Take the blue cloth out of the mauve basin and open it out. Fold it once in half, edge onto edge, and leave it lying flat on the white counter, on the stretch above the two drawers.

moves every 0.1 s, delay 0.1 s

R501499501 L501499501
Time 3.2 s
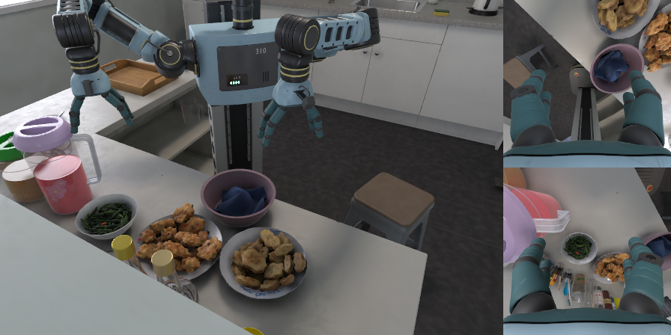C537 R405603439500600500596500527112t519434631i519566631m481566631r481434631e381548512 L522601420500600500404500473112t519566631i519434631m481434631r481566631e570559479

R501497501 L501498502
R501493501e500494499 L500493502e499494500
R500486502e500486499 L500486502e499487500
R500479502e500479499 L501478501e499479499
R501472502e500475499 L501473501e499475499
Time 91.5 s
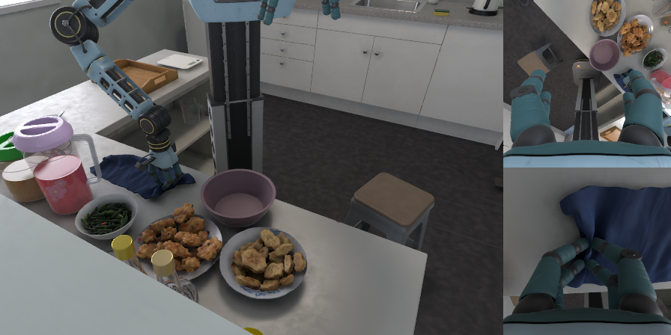C537 R433666454500600501416500555000t518496631i519512631m481505631r481489631e385559483 L522536420500600500404500473112t519566631i519434631m481434631r481566631e570494479

R500502501499500500500e505521534
Re508523536
Re513524539
Re518526541
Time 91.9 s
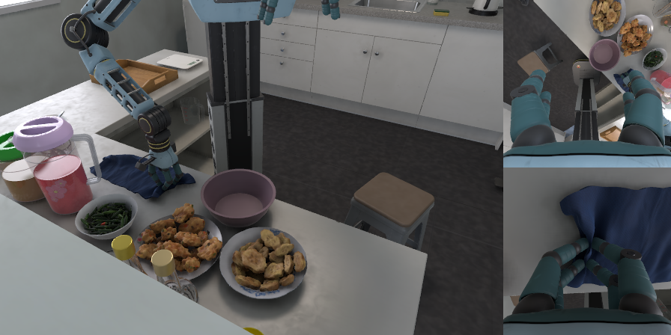C537 R433666454500600500416500555000t518496631i519512631m481505631r481489631e386566494 L522536420500600500404500473112t519566631i519434631m481434631r481566631e569494479

R499495502e515519536
R497482502e503505524
R496468503e490490512
R494460505
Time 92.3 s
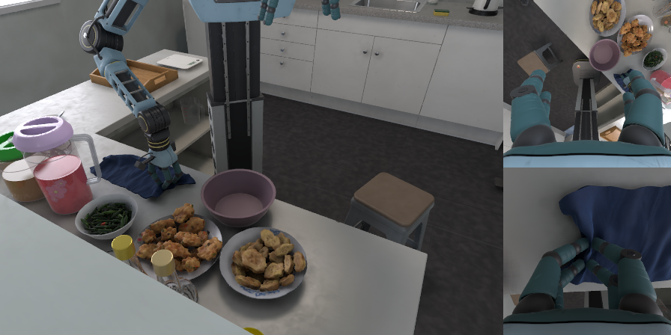C537 R433664455501600500416500555000t518496631i519512631m481505631r481489631e390572506 L522536420500600500404500473112t519566631i519434631m481434631r481566631e569494479

R490457508500500500500
R484456513500499498500
R477455517e467450505
R473455521501498497500e468442510
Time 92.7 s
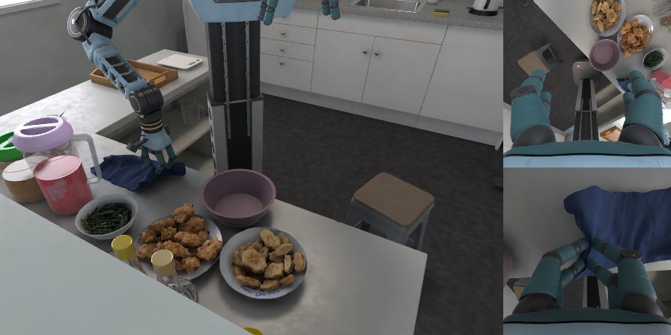C537 R429650457501600500416501555000t518496631i519512631m481505631r481489631e382562508 L522536420500600500404500473112t519566631i519434631m481434631r481566631e570494479

R472455523501497496500e476445524
R472454524501496496500e495469555
R469454524500497497500e521500584
R466453525500498497500e541518593
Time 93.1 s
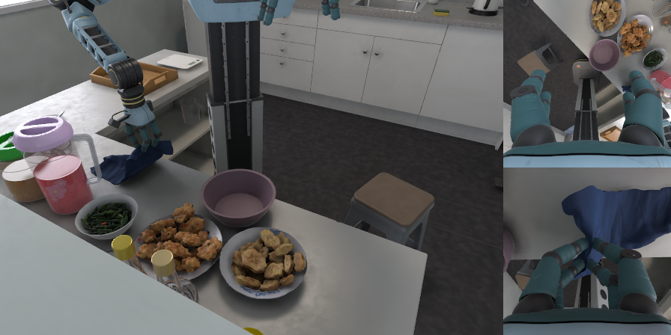C537 R420634464506600500415505553000t518496631i519512631m481505631r481489631e373545517 L522536420500600500404500473112t519566631i519434631m481434631r481566631e570494479

R465454527500498497500e550520580
R466454528501497497500e548515560
R466455526501497497500e541510543
R466456524e533506530
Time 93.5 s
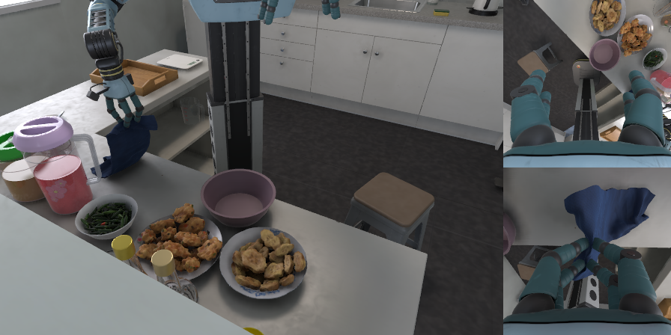C537 R407618473511599500414509550000t518496631i519512631m481505631r481489631e389550547 L522536421500600500404500473112t519566631i519434631m481434631r481566631e570494479

R465457523500499498500e525502521
R464456522500499498500e517500514
R463456522500499498500e514508506
R463456522500499498500e509512499
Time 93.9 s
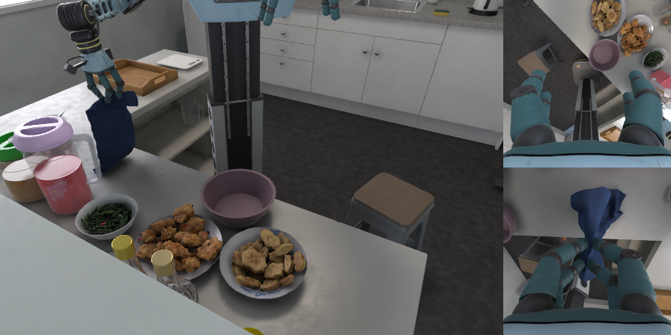C537 R395603480514599500414512549000t518496631i519512631m481505631r481489631e399551556 L522536420500600500404500473112t519566631i519434631m481434631r481566631e569494479

R463457522500499497500e501507497
R463457521
R463457521500500498500
R463457521499500498500
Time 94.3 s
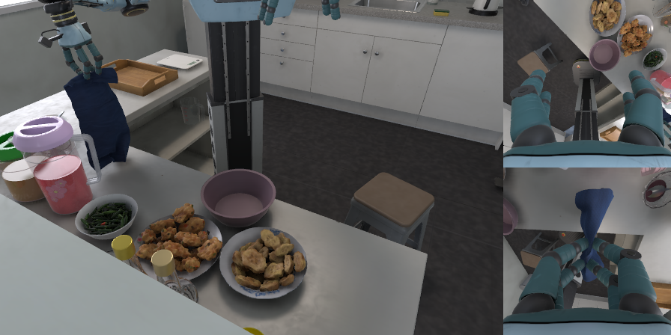C537 R381587487517599499414515549000t518496631i519511631m481505631r481489631e400553556 L522536420500600500404500473112t519566631i519434631m481434631r481566631e569494479

R469464518499500498500e487482499
R481478511e491487500
hold
hold
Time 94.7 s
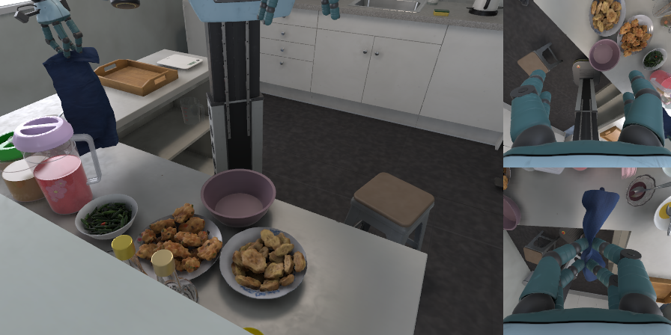C537 R370575493519598498415518549000t518496631i519511631m481505631r481489631e396548556 L522536420500600500404500473112t519566631i519434631m481434631r481566631e570494479

hold
hold
hold
hold
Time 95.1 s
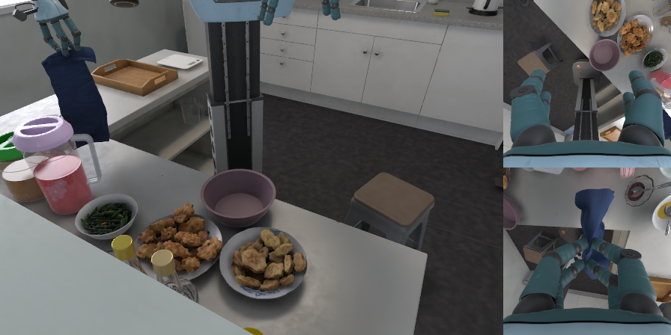C537 R370575493519598499414517549000t518496631i519511631m481505631r481489631e396547556 L522536420500600500404500473112t519566631i519434631m481434631r481566631e570494479

hold
hold
hold
hold
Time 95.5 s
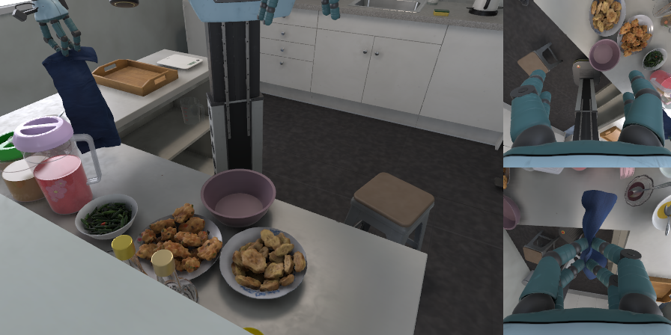C537 R370575493519598499414517549000t518496631i519511631m481505631r481489631e396547556 L522536420500600500404500473112t519566631i519434631m481434631r481566631e570494479

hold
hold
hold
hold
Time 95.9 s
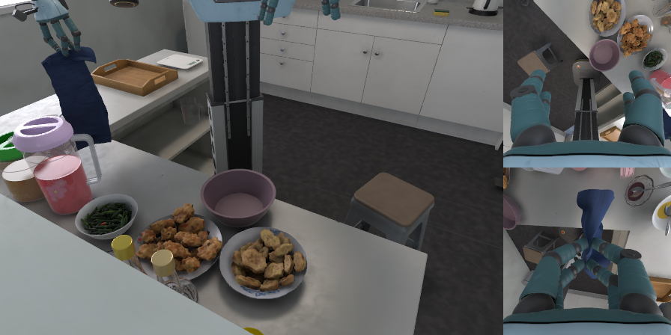C537 R370575493519598499414517549000t518496631i519511631m481505631r481489631e396547556 L522536420500600500404500473112t519566631i519434631m481434631r481566631e570494479

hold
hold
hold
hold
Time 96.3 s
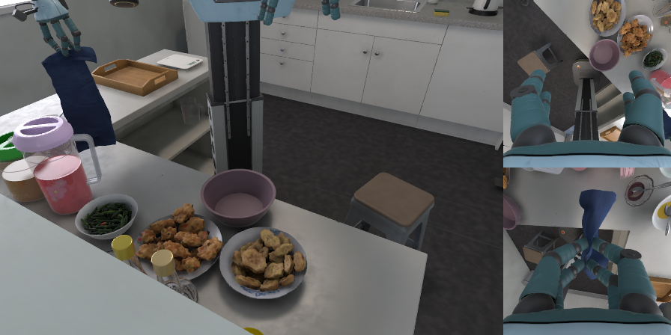C537 R370575493519598499414517549000t518496631i519511631m481505631r481489631e396547556 L522536420500600500404500473112t519566631i519434631m481434631r481566631e570494479

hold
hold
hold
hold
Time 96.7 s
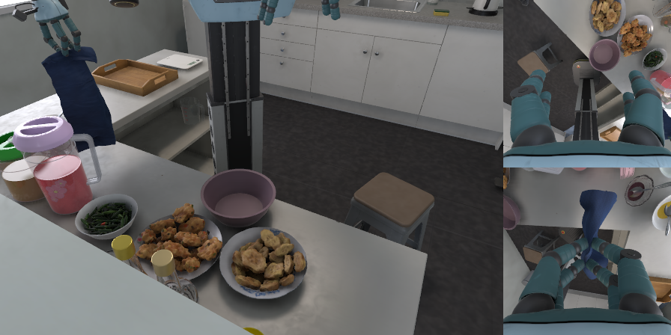C537 R370575493519598499414517549000t518496631i519511631m481505631r481489631e396547556 L522536420500600500404500473112t519566631i519434631m481434631r481566631e570494479

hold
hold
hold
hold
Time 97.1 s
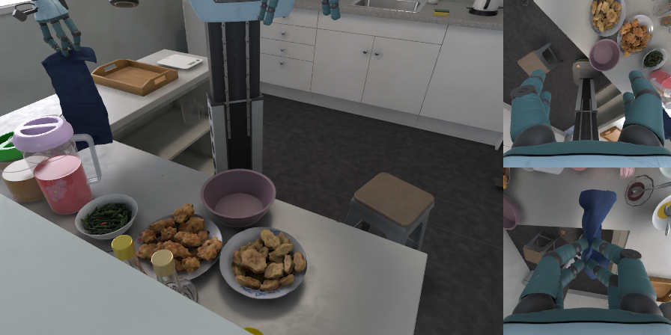C537 R370575493519598499414517549000t518496631i519511631m481505631r481489631e396547556 L522536420500600500404500473112t519566631i519434631m481434631r481566631e570494479

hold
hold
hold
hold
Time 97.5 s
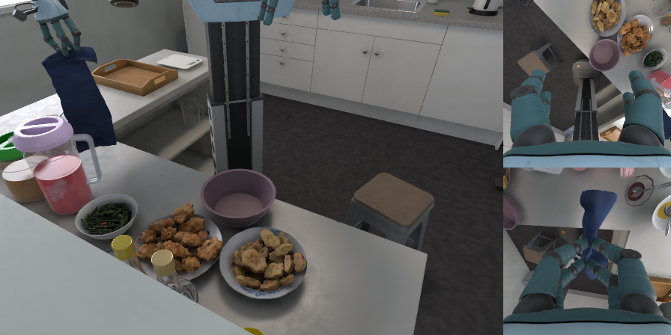C537 R370575493519598499414517549000t518496631i519511631m481505631r481489631e396547556 L522536420500600500404500473112t519566631i519434631m481434631r481566631e570494479

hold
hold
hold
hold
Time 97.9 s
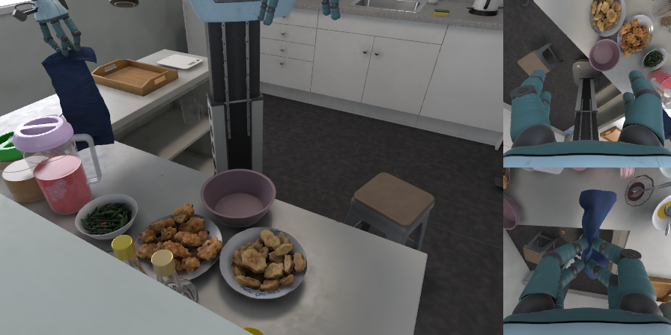C537 R370575493519598499414517549000t518496631i519511631m481505631r481489631e396547556 L522536420500600500404500473112t519566631i519434631m481434631r481566631e570494479

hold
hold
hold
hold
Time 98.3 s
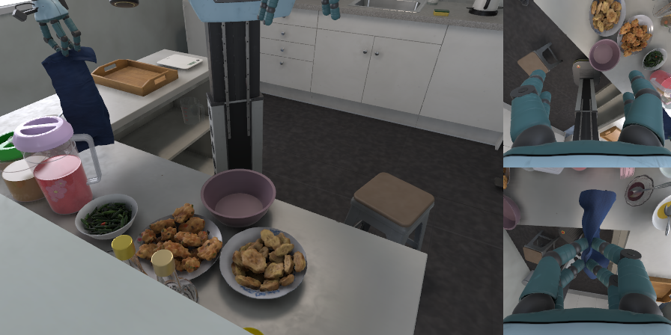C537 R370575493519598499414517549000t518496631i519511631m481505631r481489631e396547556 L522536420500600500404500473112t519566631i519434631m481434631r481566631e570494479

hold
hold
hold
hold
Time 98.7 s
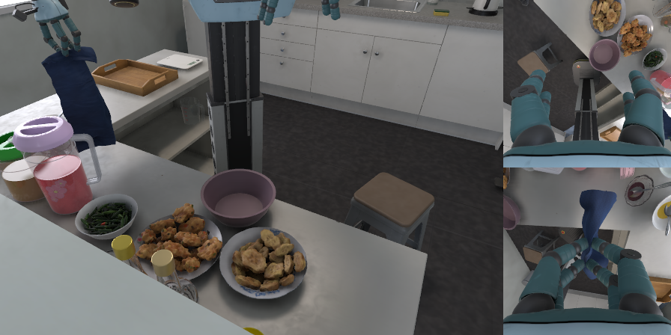C537 R370575493519598499414517549000t518496631i519511631m481505631r481489631e396547556 L522536420500600500404500473112t519566631i519434631m481434631r481566631e570494479

R501501502
R504512502500500501500
R507527501499500503500
R511537499498500504500
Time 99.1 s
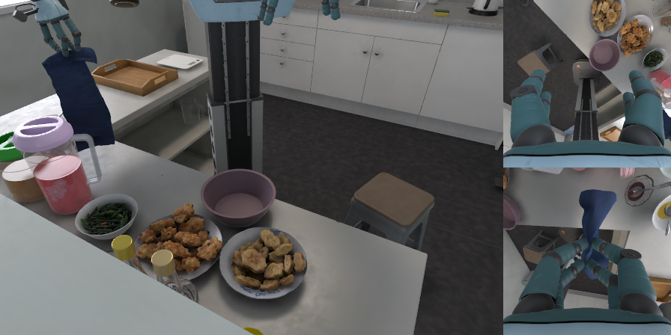C537 R370576493519598499414517549000t518496631i519511631m481505631r481489631e397547556 L522536420500600500404500473112t519566631i519434631m481434631r481566631e570494479

R514540496498500504500
R521537492499500504500
R528535487
R535532483500500503500
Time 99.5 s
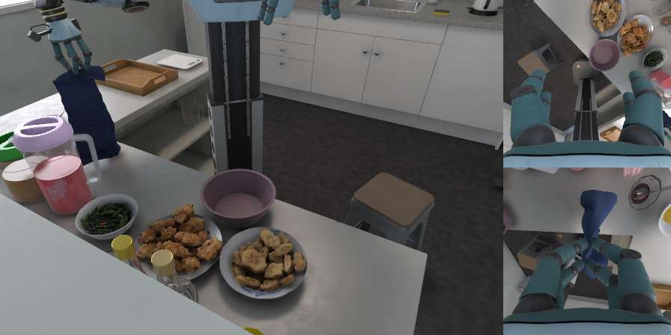C537 R374590492514599498414514548000t518496631i519512631m481505631r481489631e403552558 L522536420500600500404500473112t519566631i519434631m481434631r481566631e570494479

R539530480
R541529479500500502500
R541529479
R540531479500500501500e502517490
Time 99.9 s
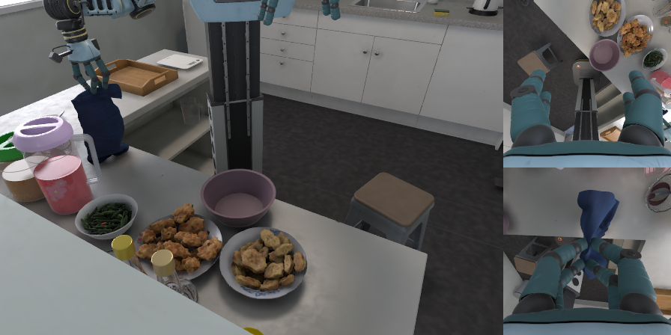C537 R387601485511599498413511548000t518496631i519512631m481505631r481489631e405556558 L522536420500600500404500473112t519566631i519434631m481434631r481566631e569494479

R539533479e503519488
R539534480
R538534480499500500500
R538535481
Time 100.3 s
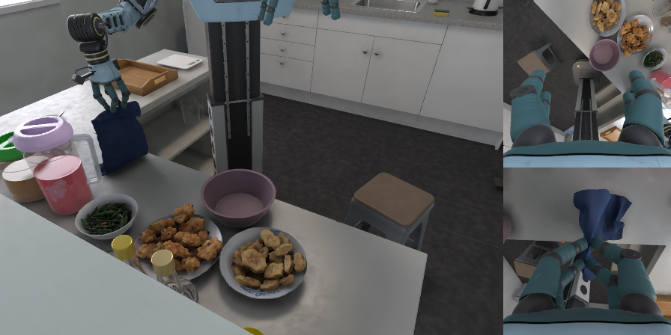C537 R401613477510599499413509549000t518496631i519512631m481505631r481489631e406562553 L522536420500600500404500473112t519566631i519434631m481434631r481566631e569494479

R537535481498501500500
R537535481498501499500
R537536481497500498500e511522482
R537536481497500498500
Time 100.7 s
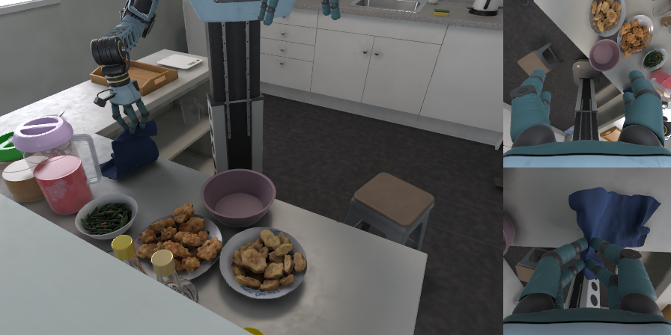C537 R414626470510599498413510549000t518496631i519512631m481505631r481489631e407569547 L522536420500600500404500473112t519566631i519434631m481434631r481566631e569494479

R537537481497500498500
R536537482497500498500
R535537482497500497500
R534535482497500498500e508515479
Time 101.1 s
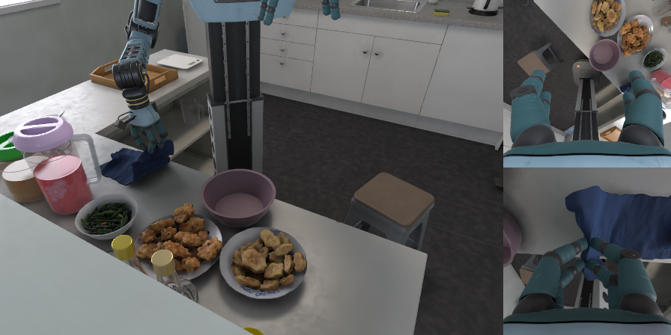C537 R427640462512599495414513549000t518496631i519512631m481505631r481489631e411576541 L522536420500600500404500473112t519566631i519434631m481434631r481566631e569494479

R532534483e504513477
R527531486e499510477
R522528490500500501500e496508477
R514525494501501503500e495507477
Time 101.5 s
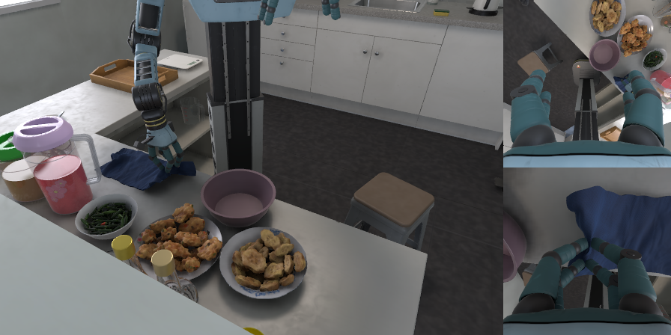C537 R438652456513599493414515548000t518496631i519511631m481505631r481489631e413581532 L522536420500600500404500473112t519566631i519434631m481434631r481566631e570494479

R508523497503501506500e498507478
R503521499504500509500e497506477
R500519501505500510500e491503473
R498513502504500508500e490501478
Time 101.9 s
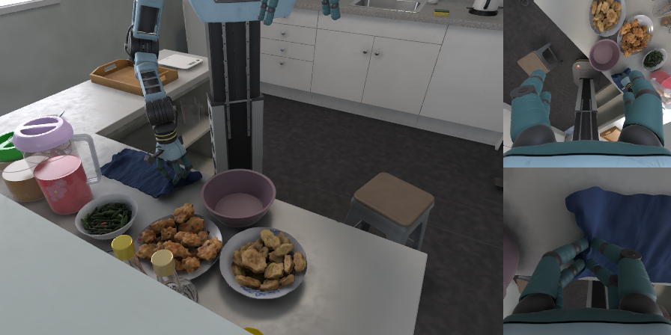C537 R442661454507600496413508549000t518496631i519512631m481505631r481489631e412584525 L522536420500600500404500473112t519566631i519434631m481434631r481566631e570494479

R498506502
hold
hold
hold
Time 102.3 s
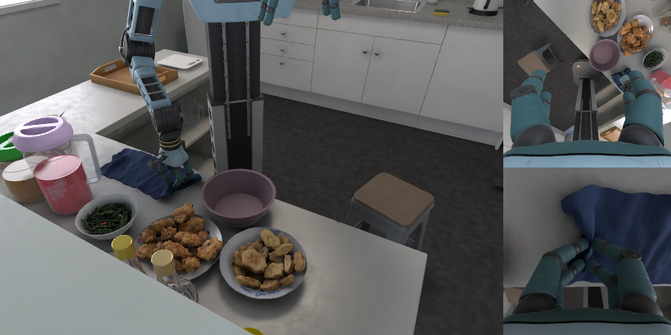C537 R441665454500600500413500549000t518496631i519512631m481505631r481489631e410584519 L522536420500600500404500473112t519566631i519434631m481434631r481566631e570494479

hold
R503501500503500506500t500525483i500462474r500537474e493500480
R504502499507500511500t500518489i500470482m500471480r500529482e491500465
R504502498507500513500t500500497i500489494m500493494r500510494e494501461
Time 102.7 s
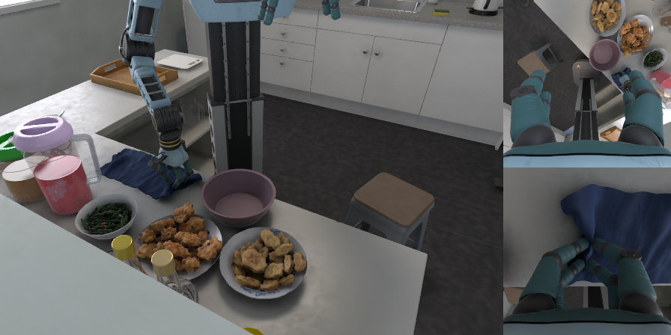C537 R442665454499600501413498549000t518496631i519512631m481505631r481489631e409584518 L522536420500600500404500473112t519566631i519434631m481434631r481566631e569494479

R505501497506500510500t500486500i500506500m500513500r500493500e500502469
R507500497t500483501i500510501m500517500r500490501e503502478
R508499497t500483502i500513502m500518501r500487502e503501484 L501499503
R509499497500500501500t500492501i500508501m500510501r500492501e502500487
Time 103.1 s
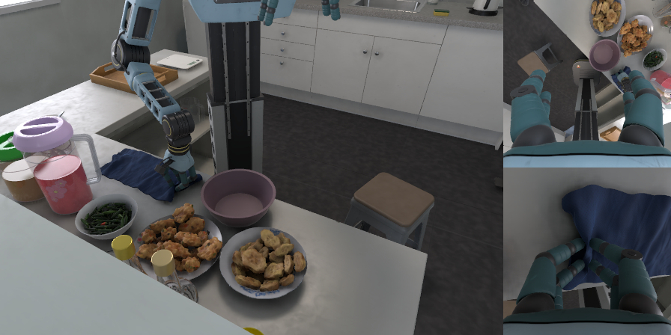C537 R443666453486599508414483548011t518486630i519513630m481512630r481486630e408584506 L522536420500600500404500473112t519566631i519434631m481434631r481566631e569494479

R509500496t500496500i500503500m500503500e502500487
R509500496e503501487
R510500495e503500488
R510500496e503500488
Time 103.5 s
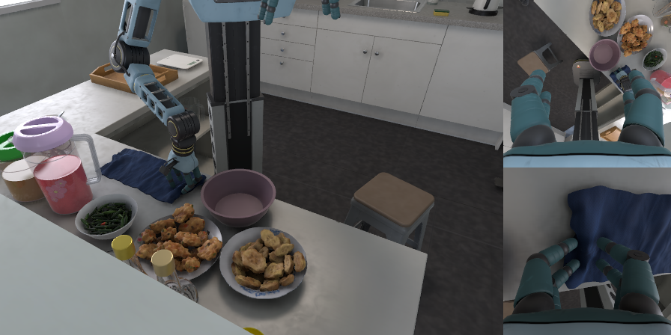C537 R446665452484598508414482548026t518479631i519521631m481521631r481480631e408584502 L522536421500600500404500473112t519566631i519434631m481434631r481566631e570494479

R510500496i500498500m500498500r500500501e503500488
R509500496t500504499i500493498m500492498r500506498e503500489
R509500496t500508498i500487496m500487496r500512496e503500489
Rt500509497i500486495m500486495r500514495
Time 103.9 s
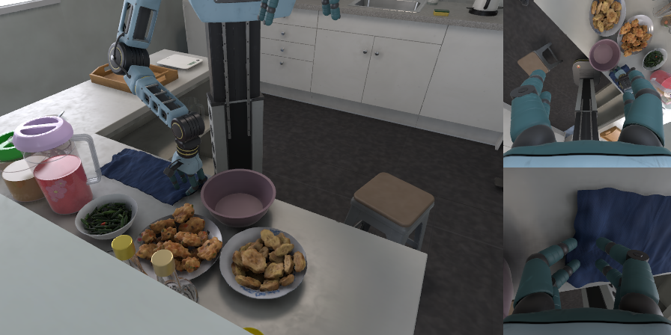C537 R449665450484598508414482548024t518479630i519519631m481519631r481481631e409584498 L522536420500600500404500473112t519566631i519434631m481434631r481566631e570494479

Rt500505499i500492498m500492498r500508498
Ri500498500m500499500r500502500
Rt500492503i500512504m500512504r500487504
Ri500513504
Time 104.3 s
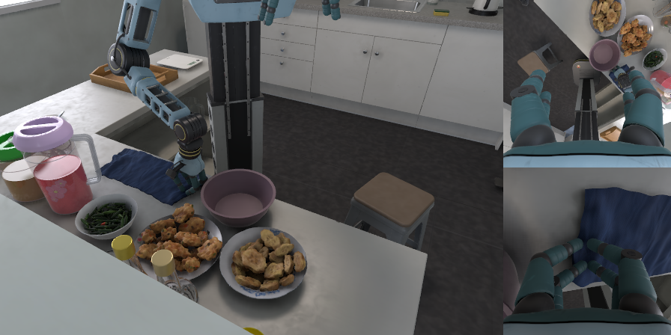C537 R451666449485598508414482548005t518487629i519508627m481508627r481492627e410584496 L522536420500600500404500473112t519566631i519434631m481434631r481566631e570494479

hold
hold
hold
hold
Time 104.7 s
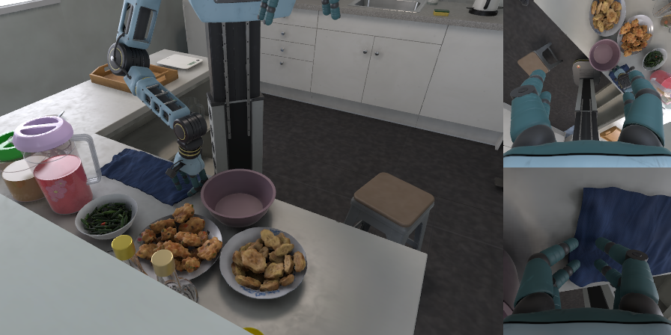C537 R451665449485598508414483548024t518480631i519520631m481520631r481481631e409584497 L522536420500600500404500473112t519566631i519434631m481434631r481566631e570494479

R499490501t501490500i500508500m500509500r500490501e492496496
R497481503500500499500t501488500r500488501e483490494
R490475506499500497500t500492500m500507500r500491500e470482495
R483475511497500495500t500498500r500497500e461475500
R474477517496500493500t500502500e454469509
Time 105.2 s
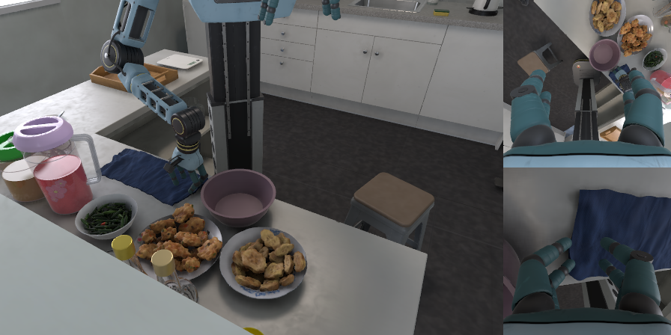C537 R449660450486599508414484549041t519470631i519527631m481527631r481471631e404581495 L522536420500600500404500473112t519566631i519434631m481434631r481566631e570494479

R467480521496500492500t500502500
R463484523496500492500
R462489524496500493500
R463495524497500495500
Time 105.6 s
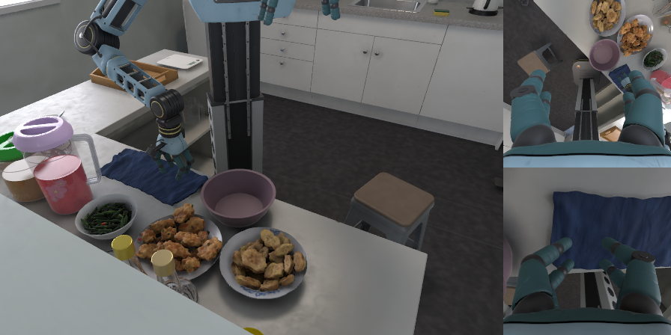C537 R439653456495600502413494549040t519472631i519528631m481528631r481471631e387569500 L522536420500600500404500473112t519566631i519434631m481434631r481566631e570494479

R464501523499500497500
R464505523
R465506521
R476504516
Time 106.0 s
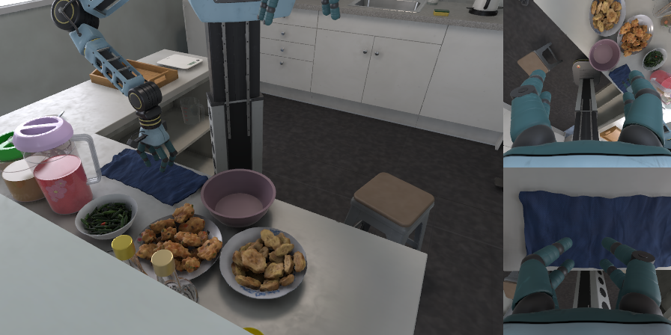C537 R426653464500600500413500549040t519472631i519528631m481528631r481472631e377554503 L522536420500600500404500473112t519566631i519434631m481434631r481566631e570494479

R488502509
hold
hold
hold
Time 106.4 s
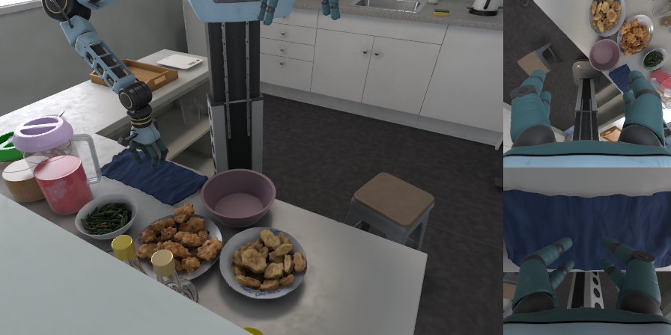C537 R419654467500600500413500549040t519472631i519528631m481528631r481472631e374548502 L522536420500600500404500473112t519566631i519434631m481434631r481566631e570494479

R499510501500501500500
R498520502500503500500
R497525502500504500500
R498524502499504500500
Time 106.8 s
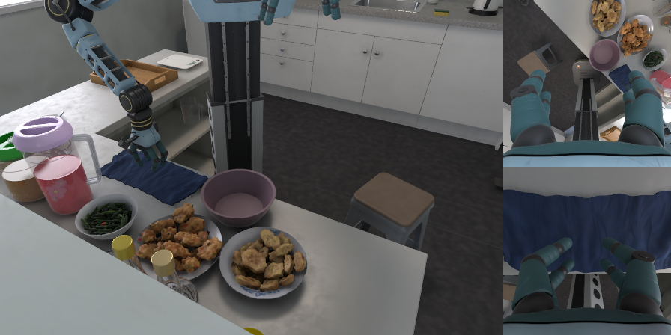C537 R419657467500600500414500550040t519472631i519528631m481528631r481472631e375551504 L522536420500600500404500473112t519566631i519434631m481434631r481566631e570494479

R499521501
R500517502
R500510501
hold
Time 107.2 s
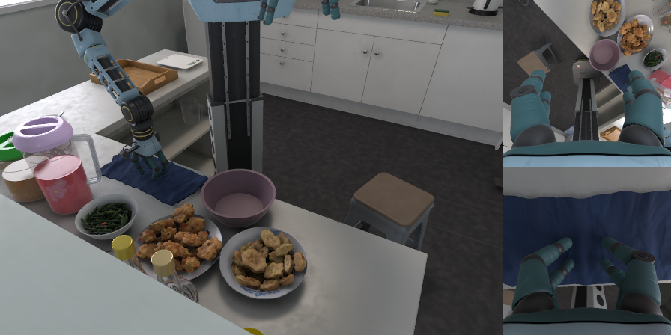C537 R418665468500600500415500553040t519472631i519528631m481528631r481472631e378557506 L522536420500600500404500473112t519566631i519434631m481434631r481566631e570494479

R500501501
hold
hold
Rt500505500i500495500m500495500r500505500
hold
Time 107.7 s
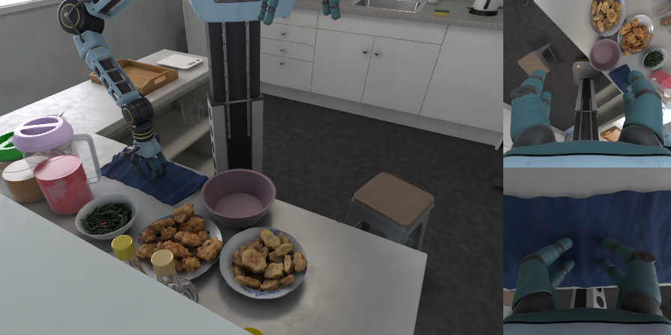C537 R418666468500600500415500553040t519472631i519528631m481528631r481472631e379558507 L522536420500600500404500473112t519566631i519434631m481434631r481566631e570494479

Rt500505500r500505500
Rt500505500i500495500m500495500r500505500
Rt500505500i500495500m500495500r500505500
Rt500505500i500495500r500505500
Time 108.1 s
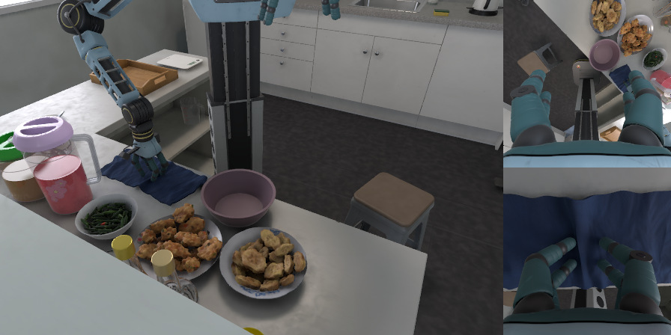C537 R418666468500600500415500553031t519478631i519524631m481524631r481476631e379558507 L522536420500600500404500473112t519566631i519434631m481434631r481566631e570494479

Rt500505500i500495500m500495500r500505500
Rt500505500i500495500m500496500r500505500
Rt500505500i500495500m500496500r500505500
Rt500505500i500495500m500496500r500505500
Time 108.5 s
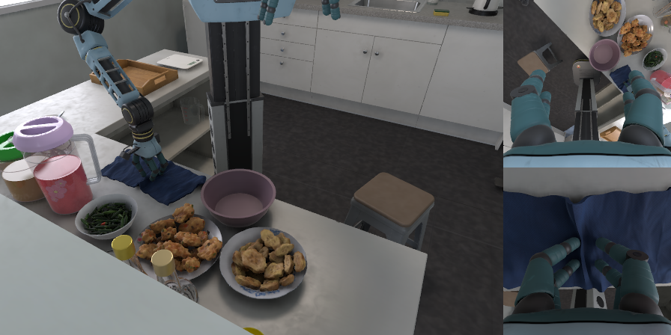C537 R418666468500600500415500553020t519483631i519519631m481519631r481481631e379558507 L522536420500600500404500473112t519566631i519434631m481434631r481566631e570494479

Rt500505500i500495500m500496500r500505500
Rt500505500i500495500m500496500r500505500
Rt500505500i500495500m500496500r500505500
Rt500505500i500495500m500496500r500505500
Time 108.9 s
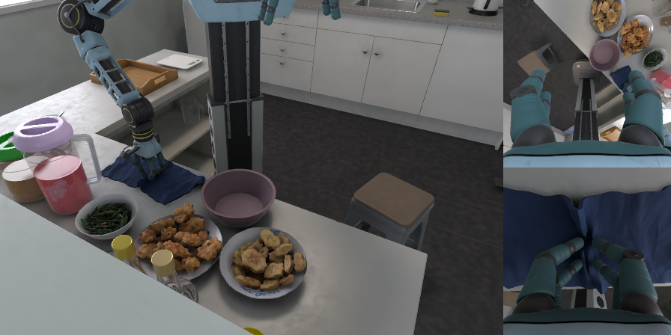C537 R418666468500600499415501553009t519489631i519514631m481515631r481486631e379558507 L522536420500600500404500473112t519566631i519434631m481434631r481566631e570494479

Rt500505500i500496500m500496500r500505500
Rt500505500i500496500m500501500r500505500
Rt500505500i500495500r500505500
Rt500501500r500505500
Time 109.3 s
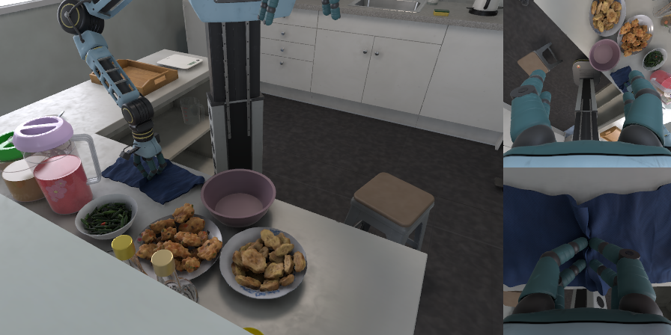C537 R418666468500600499415501553001t519494631i519511631m481511631r481491631e379558507 L522536420500600500404500473112t519566631i519434631m481434631r481566631e570494479

Ri500499499r500505500
R500502502i500499499r500505500
Rt500503499i500497499r500501500
Rt500512494i500482492m500485494r500514492
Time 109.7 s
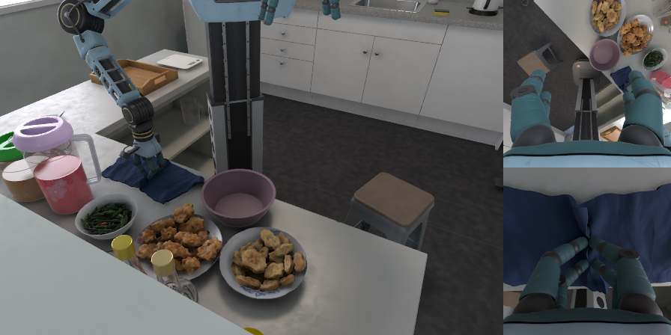C537 R418666468500600499415501553001t519494632i519511631m481514631r481497631e379558507 L522536420500600500404500473112t519566631i519434631m481434631r481566631e570494479

Rt500521488i500469482m500471484r500526481
Rt500527482i500461471m500463475r500534471
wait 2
R499490502
R499478502
R499468502
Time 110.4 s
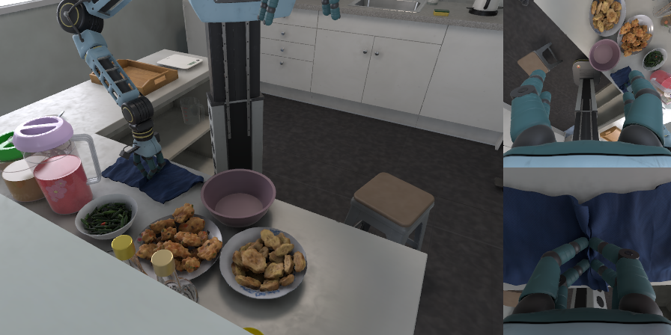C537 R418665468500600499415500553000t519495631i519510631m481512630r481497631e378557507 L522536420500600500404500473112t519566631i519434631m481434631r481566631e570494479

R500465502
R500464501
R501463501
R500463501
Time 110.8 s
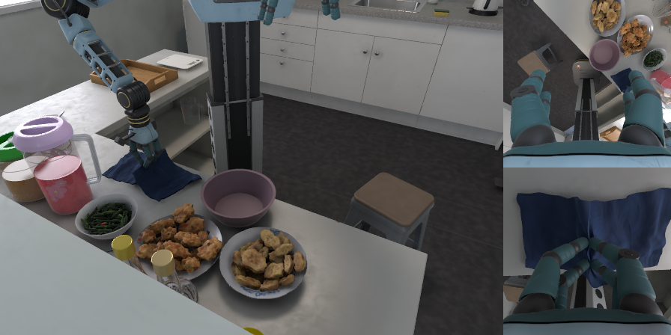C537 R417653468500600499416501554000t519495631i519510631m481512630r481497631e373547503 L522536420500600500404500473112t519566631i519434631m481434631r481566631e570494479

R504465501501499500500e502440438
R505464502501498500500e516430421 Le499501499
R502462502
R498469503
